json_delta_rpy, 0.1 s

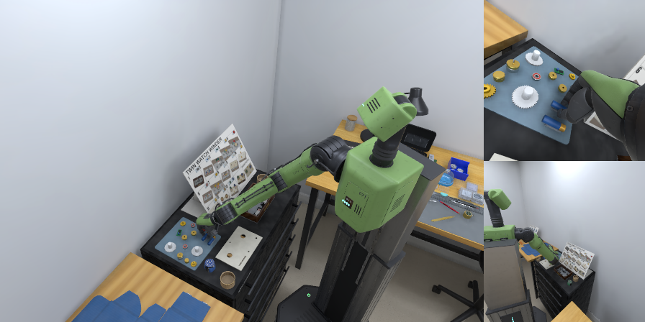R 413 -459 908, 0 0 -100, 35 -94 0, 2, tips 15 34 124, 16 57 125, 6 44 66, -10 41 58. Base. Camera 862 370 2147, -46 -60 -66, -80 60 2

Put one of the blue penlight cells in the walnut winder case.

{"arm": {"position": {"x": 1.5, "y": 12.5, "z": 10.2}, "rotation": {"roll": 0.4, "pitch": 1.2, "yaw": 1.4}, "grip": 0.00, "middle": {"middle_x": 0.1, "middle_y": 0.1, "middle_z": -2.0}, "ring": {"ring_x": 0.0, "ring_y": 0.9, "ring_z": -1.5}}}
